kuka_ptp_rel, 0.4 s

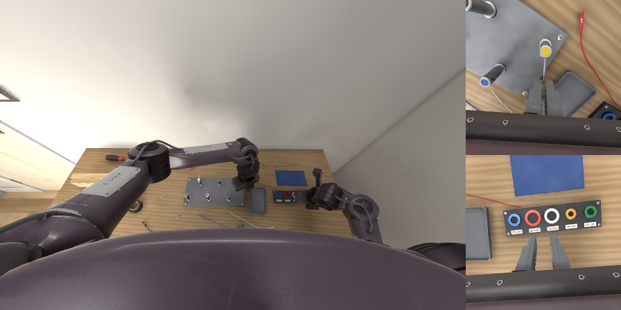R joints -30 16 18 121 -63 -63 -119, 334 -296 114, 29 0 -96, -3 -100 -1, 19. L joints 58 2 -94 71 -74 -28 1, 390 -55 71, -1 0 -100, 44 -90 -1, 4. Torso joints 887. Base. Head 0 57. Camera 124 -2 784, 54 0 -84, 0 -100 0

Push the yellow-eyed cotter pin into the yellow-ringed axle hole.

L: PTP_REL {A1 0.22, A2 0.29, A3 0.04, A4 -0.61, A5 0.32, A6 0.43, A7 -0.93}
L: GRIP(0.3)
